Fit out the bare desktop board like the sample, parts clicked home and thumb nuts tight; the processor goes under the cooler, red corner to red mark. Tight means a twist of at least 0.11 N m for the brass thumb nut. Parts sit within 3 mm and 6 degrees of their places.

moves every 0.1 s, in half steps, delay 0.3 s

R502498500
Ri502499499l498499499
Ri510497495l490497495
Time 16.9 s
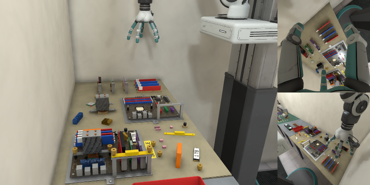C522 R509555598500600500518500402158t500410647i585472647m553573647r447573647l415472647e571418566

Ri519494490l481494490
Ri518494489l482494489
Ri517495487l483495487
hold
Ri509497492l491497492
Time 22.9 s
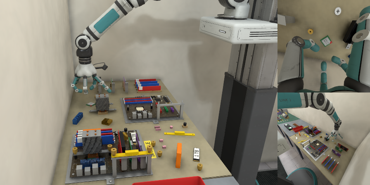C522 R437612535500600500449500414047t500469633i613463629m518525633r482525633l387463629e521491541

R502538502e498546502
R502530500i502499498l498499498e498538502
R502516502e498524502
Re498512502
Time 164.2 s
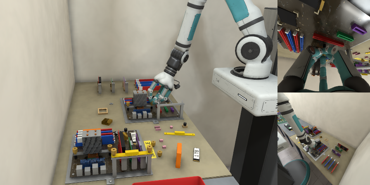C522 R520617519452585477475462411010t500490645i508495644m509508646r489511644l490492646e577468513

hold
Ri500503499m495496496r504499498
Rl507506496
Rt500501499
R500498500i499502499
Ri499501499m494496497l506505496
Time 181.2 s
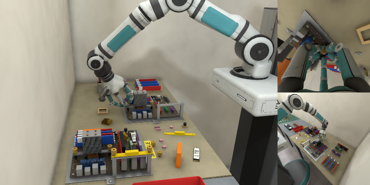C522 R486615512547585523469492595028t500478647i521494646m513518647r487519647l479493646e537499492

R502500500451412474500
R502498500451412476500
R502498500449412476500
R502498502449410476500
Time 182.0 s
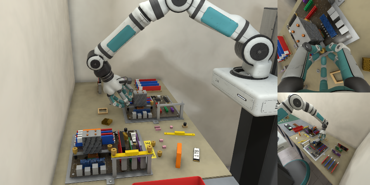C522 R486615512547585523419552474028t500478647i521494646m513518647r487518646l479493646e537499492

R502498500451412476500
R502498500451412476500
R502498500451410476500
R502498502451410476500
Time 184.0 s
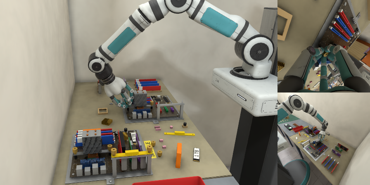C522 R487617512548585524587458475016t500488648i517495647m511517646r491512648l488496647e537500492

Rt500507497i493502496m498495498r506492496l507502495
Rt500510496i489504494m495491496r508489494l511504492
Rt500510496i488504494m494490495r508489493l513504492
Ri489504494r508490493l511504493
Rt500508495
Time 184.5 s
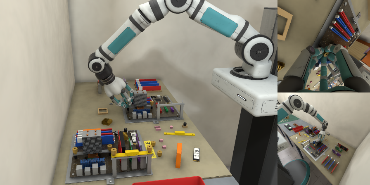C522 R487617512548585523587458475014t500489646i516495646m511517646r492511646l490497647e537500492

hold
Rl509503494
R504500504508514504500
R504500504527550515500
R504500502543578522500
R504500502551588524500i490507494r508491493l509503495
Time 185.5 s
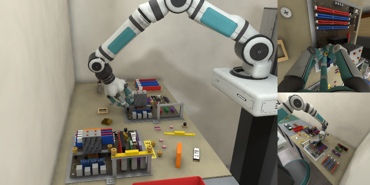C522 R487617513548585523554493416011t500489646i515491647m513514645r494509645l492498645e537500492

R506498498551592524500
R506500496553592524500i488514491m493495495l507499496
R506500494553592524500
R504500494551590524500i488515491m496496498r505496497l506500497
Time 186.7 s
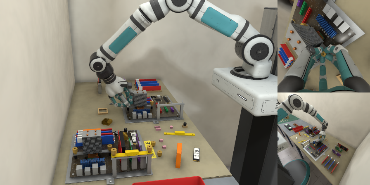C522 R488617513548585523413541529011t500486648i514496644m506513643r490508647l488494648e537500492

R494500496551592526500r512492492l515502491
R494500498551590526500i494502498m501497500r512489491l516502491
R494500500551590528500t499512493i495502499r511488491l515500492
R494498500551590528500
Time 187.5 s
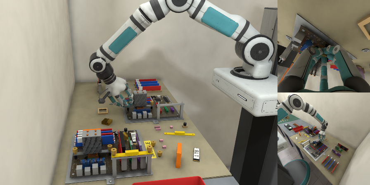C522 R488617512548585523518465592014t500491645i510495643m510514645r491516649l489495647e537500492

R500496504551590524500t499508495i499503499m493496495r509481488
R500498504537564517500
R502498504516528507500t499507496i499505499m490494494
hold
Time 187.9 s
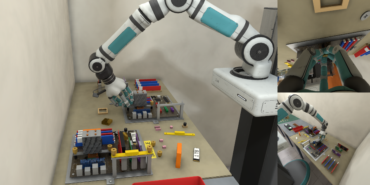C522 R488617512548585523574447541014t500492645i512495645m513516647r491514648l490498646e537500492

hold
R502498502500500500500
hold
hold
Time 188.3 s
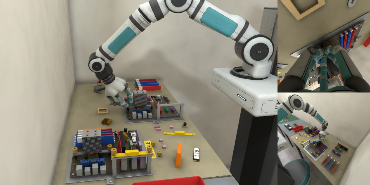C522 R487617512548585523580448529014t500491645i513496645m511517646r491513648l490498646e537500492

hold
Rt499506496m490493494r511484488
R502498500500500500500
Rt499506497
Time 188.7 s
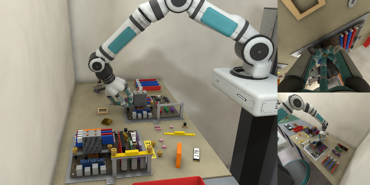C522 R487617512547585522580448529014t500491645i513497645m511517646r490513648l490498646e537500492

hold
Ri497502498l511504493
R502500502t500504498i498501499m496495497r507491494l506503496
R502500504502502500500t500500499i499500499m502499500r501499499l500501499
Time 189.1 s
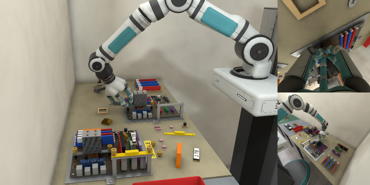C522 R487617512547585522580448530014t500491645i514497645m508518645r490512647l490497646e537500492

R504500506504502500500t500499499i500500499m503500501r500501500l499500500
R504500504t500498500m503501501r500501500l499500500
Ri501499500m503501501r501501500l499500500
Rt500499500i501499500r500502499
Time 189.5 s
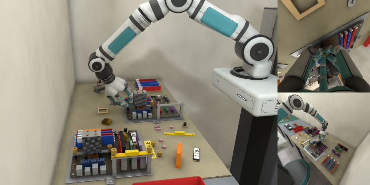C522 R487617512548585523580447528016t500490645i515497645m507519645r489512648l488497646e537500492

Rt500496500i504499500m504503500r499504499l497499499
Rt500490501i506498501m505504500r498506499l492497500
Rt500488501i505498501m505502500l493497500
Rt500493501i502498501m503500501r499502500l495497501
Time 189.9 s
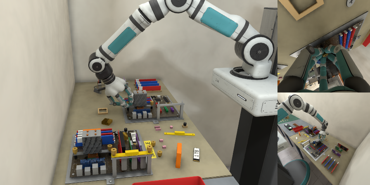C522 R488617512548585523580447528020t500488645i516496645m511520646r488514647l487497646e537500492

Rt500499501m501499501
Rm500498501r500502501
Rm499498500r500503501
Rm498497500
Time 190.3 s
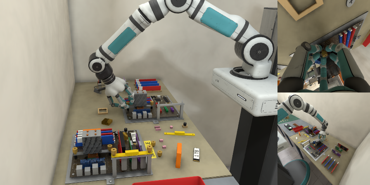C522 R488617512548585523580447528030t500478646i520494646m515522647r487516646l480494647e537500492

R500496500492486496500r499503501
R498490500473450487500m498497500
R496486498457422480500r499503501
R496486498451414476500
R498490498451412474500
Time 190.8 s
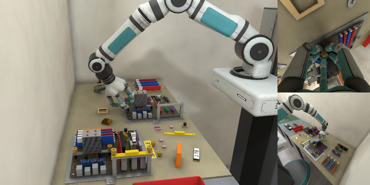C522 R487617512548585523576447538027t500479647i520494646m514519647r488516646l480493647e537500492

R500494500449410476500r500499500
R500498500449412476500
R502498502451412476500
R502500500451412476500
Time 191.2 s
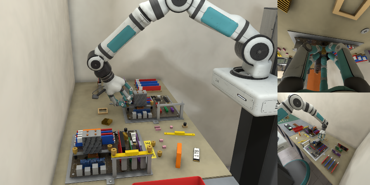C522 R486615512548585524522462590028t500479647i520494646m513517647r487519647l480493647e537499492

R502498500451412476500
R502498500451410474500
R502498502451410474500
R500500502449412476500
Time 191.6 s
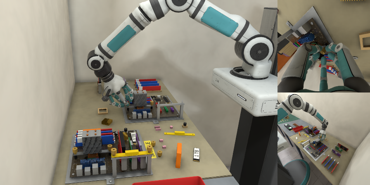C522 R486615512547585524455501589027t500479647i520494646m512517647r487518647l480493647e537499492

R500498502449412476500
R502498500451412476500
R502498500451412476500
R502498500451412474500
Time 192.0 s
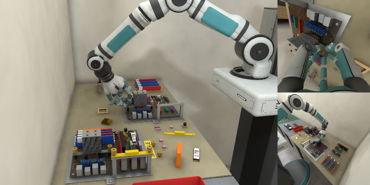C522 R486615512547585523414539534027t500479647i520494646m512517647r487518647l480493647e537499492

R502498500451412474500
R502500500451412476500
R502498502451412476500
R502498502451410476500
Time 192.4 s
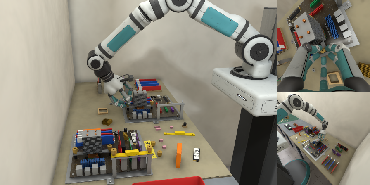C522 R486615512548585523426553458027t500479647i520494646m512517647r487518647l480493647e537500492

R502498500449410476500
R502498500449412476500
R502498500451412476500
R502500500451412476500
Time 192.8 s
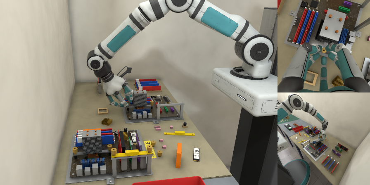C522 R486615512547585524483535408027t500479647i520494646m512517647r487518647l480493647e537499492

R504502502451412476500
R506504504451412476500
R508508504451410476500
R508512504451412476500m499499500r501499500l501500500
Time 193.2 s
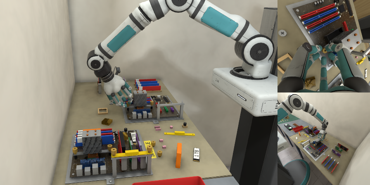C522 R486615512548585523550496413027t500479647i520494646m512517647r487518647l480493647e537500492

R508510504465438481500t500504500i497501500m498497500r503497500l504501500
R506504504486474493500t500505500i496501500m501500500r503496500l505502500
R502500502t500505500i496501500r503496500l505502500
Rt500505500i496501500r503495500l505502500
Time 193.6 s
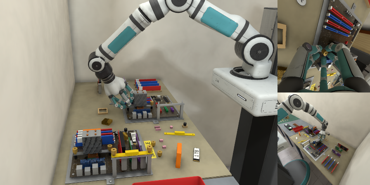C522 R487617512548585524586460468025t500479647i520494646m511516646r487517647l480493647e537500492

Rt500505500i496501500r503495500l506502500
Rt500505500i498501500m502500501r503495500l506502500
Ri500500499r500499499l501500499
Rt500503498i494502497m498496498r504494496l506502496
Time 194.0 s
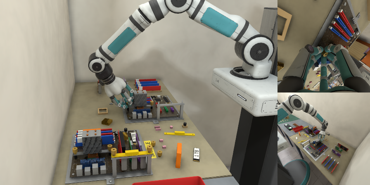C522 R488617512548584524587458475017t500486647i516495647m510516646r491513647l486496647e537500492

Rt500506496i489503494m495491495r507490493l511503493
Rt500508494i486504492m493489493r509487491l513504492
Ri488504493l512504493
Rt500507496i489505494m495490495r509489492
hold
R502500502500502502500r510489492l511504494
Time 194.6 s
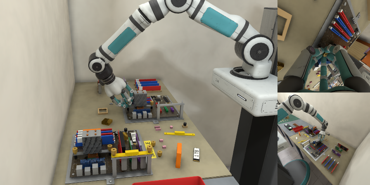C522 R488617512548585524587458474013t500488646i514495646m509516645r491511647l489496646e537500492

R502500502514528507500
R502500502535564519500
R504500502547582524500i489507493r509489492
R504500502551588524500
R504500502551590524500i489510492m492493495l510502494
R504500502551590526500i489512492m491494495r505489493
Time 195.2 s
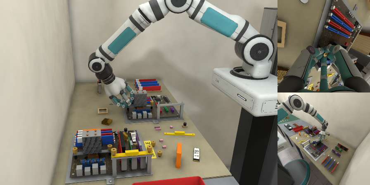C522 R487617512548585523577473442012t500489646i514493647m511514645r493511647l490497646e537500492

R506500500551590526500i488513492m490494495l509500495
R506500500551590526500i488514492m492493495r503489495
R504500498551590524500i487515491m495494496
R504500498551590524500
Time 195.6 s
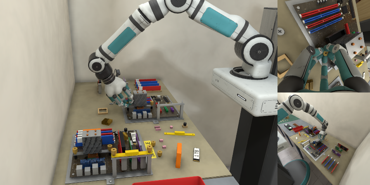C522 R487617513547585524523514404011t500488646i516491648m510513645r495511645l491497646e537500492

R504500498551590524500t501510494i487515490m498495498r502492496l507503496
R504500496551590524500
R504498496551590526500t501512493i484508490m500498500r502494498l509503495
R502498496551590526500t501513493i485504491m501499501r503495498l510504494
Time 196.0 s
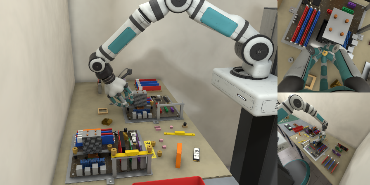C522 R487617513547585524455546423010t500485648i517493648m507511643r494509645l490494646e537500492

R502500496549590524500t501514492i486502492m503499501
R500500496549590524500i487502493m504499502l512504493
R500500496551590526500
R500500496551590526500i489501495r506494496l515503492
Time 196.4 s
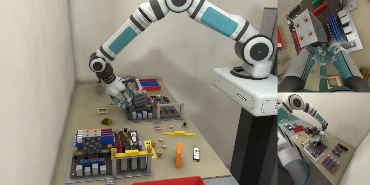C522 R488617513547585524414551490011t500484648i515498645m505511642r492508646l488495648e537500492

R500500498551590526500i490500496l516503490
R498500498551590524500i491499497m501497499r508492494l517502490
R498500500551590524500
R498500500551590526500i492497497m499498498r509490492l519500489
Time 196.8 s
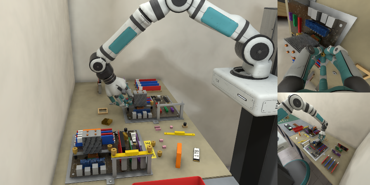C522 R488617513547585524426524562012t500486647i512499644m508512644r490510648l485496649e537500492

R498498500551590526500i493497498m495496496
R498498500551588526500
R498498502551588526500i493496498m495497497r508486491l518503489
R500498502551590526500t500508496l514507491
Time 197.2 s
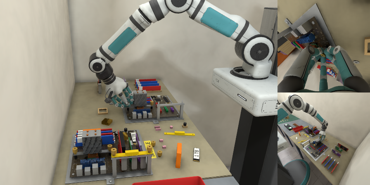C522 R488617513548585523482483597012t500488645i512499643m509511644r490513649l485497649e537500492

R500498502551590526500
R500500502551590524500m493495495r509485490l512508492
R502500502547580522500m491494495r509484490l511507493
R502498502529548513500t500506497i493500497m490492493
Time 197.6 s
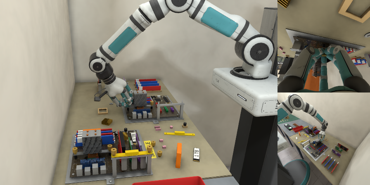C522 R488617512547585523549453573013t500490645i513498645m510513645r491515649l490495646e537500492

hold
Rt500505497i494502497m488491492l509507494
hold
Rt500504498i496502498m492493495r506488493l506505496
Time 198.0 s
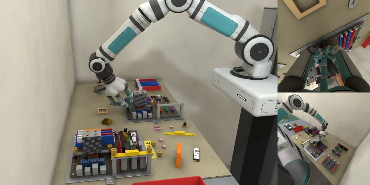C522 R488617512547585523580447528014t500490645i512495645m511515646r492515649l491496645e537500492

Rt500501499i499500499m498498498r502496498l502501499
Rt500499500i500499500m501500500r500501500l499500500
Ri501499500
Rt500499500m500501500r500501500l499500500
Rt500499500i501500500m500501500l499500500
Rt500497500i503499500m502503500r498502499l497499500
